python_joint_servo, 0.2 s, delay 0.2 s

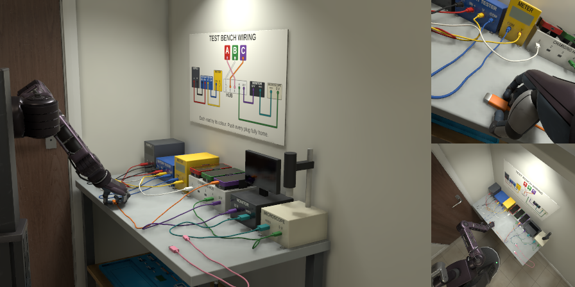R joints 98 -10 147 119 5 -35 -89, 410 -360 -3, 29 5 -96, 16 -99 0, 13, tips 15 21 90, 15 58 91, 5 36 62, -8 34 55, -18 33 49. Torso joints 643. Base. Camera -1244 -286 523, 95 -24 -19, -25 -97 0
arm.servo_j([1.718, -0.168, 2.560, 2.070, 0.085, -0.617, -1.548])
arm.gripper.move(0.013)
arm.move_thumb(0.015, 0.021, 0.090)
arm.move_index(0.015, 0.058, 0.091)
arm.move_middle(0.005, 0.036, 0.062)
arm.move_ring(-0.008, 0.034, 0.055)
arm.move_little(-0.018, 0.033, 0.049)
torso.move(0.643)
base.move(0.000, 0.000, 0.000)

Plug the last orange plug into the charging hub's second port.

arm.servo_j([1.710, -0.167, 2.561, 2.065, 0.086, -0.619, -1.547])
arm.gripper.move(0.008)
arm.move_thumb(0.015, 0.025, 0.091)
arm.move_index(0.015, 0.054, 0.092)
